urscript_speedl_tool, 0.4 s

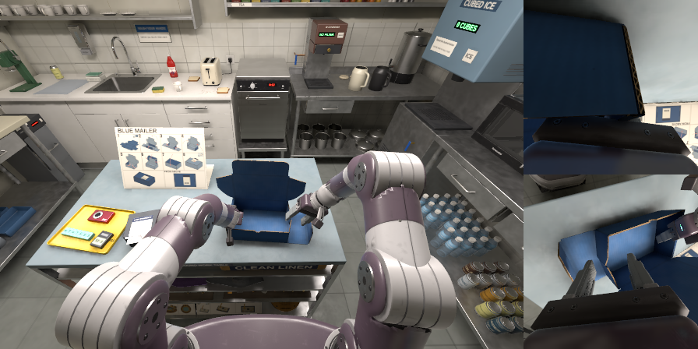R 129 655 452, -47 88 11, -88 -47 4, 58. L -130 741 519, -10 82 57, -98 -16 6, 20. Base. Head 0 43. Camera 1652, 0 69 73, 100 0 0

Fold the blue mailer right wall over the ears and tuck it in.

speedl(in_tool([-0.004, -0.185, -0.121, 0.60, -0.06, -0.03]), a=5) # right
rq_move(99) # right
speedl(in_tool([0.000, 0.000, 0.000, 0.00, 0.00, 0.00]), a=5) # left
rq_move(223) # left
set_base([0.000, 0.000, 0.000])
set_head([0.00, 0.00])
